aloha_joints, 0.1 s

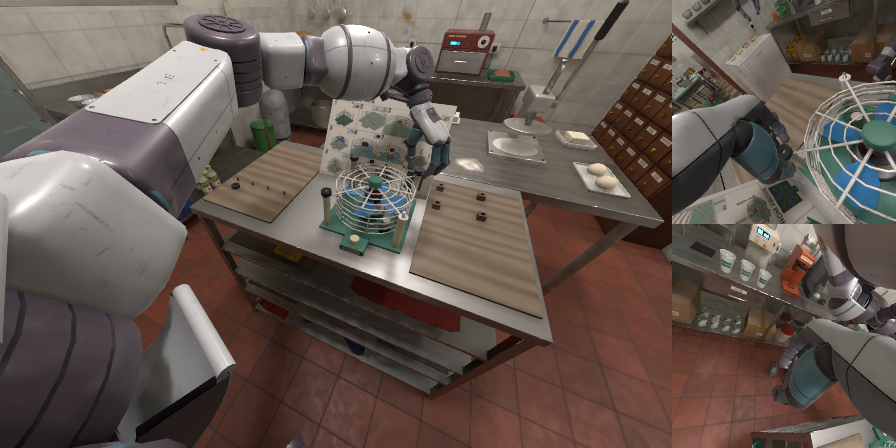R joints 167 53 -136 89 -46 115 32, 620 -439 283, 0 0 -100, -100 9 0, 36, tips 21 30 153, 30 86 155, 6 86 155. L joints 136 47 -112 72 138 -75 -81, 813 300 144, 0 2 -100, 10 99 2, 35, tips 21 -30 153, 30 -86 155, 5 -86 154. Torso joints 362. Base. Head 45 45. Camera 215 58 495, 50 50 -70, 71 -71 0
[2.381, 0.827, -1.949, 1.258, 2.416, -1.302, -1.415, 0.29, 0.021, -0.030, 0.153, 0.030, -0.086, 0.155, 0.005, -0.086, 0.154, 2.914, 0.926, -2.380, 1.558, -0.796, 2.010, 0.561, 0.30, 0.021, 0.030, 0.153, 0.030, 0.086, 0.155, 0.006, 0.086, 0.155, 0.362, 0.000, 0.000, 0.000, 0.783, 0.780]

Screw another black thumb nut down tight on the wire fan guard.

[2.447, 0.921, -2.012, 1.431, 2.325, -1.015, -1.027, 0.29, 0.021, -0.030, 0.153, 0.030, -0.086, 0.155, 0.005, -0.086, 0.154, 2.911, 0.926, -2.381, 1.559, -0.798, 2.007, 0.560, 0.30, 0.021, 0.030, 0.153, 0.030, 0.086, 0.155, 0.006, 0.086, 0.155, 0.365, 0.000, 0.000, 0.000, 0.781, 0.780]
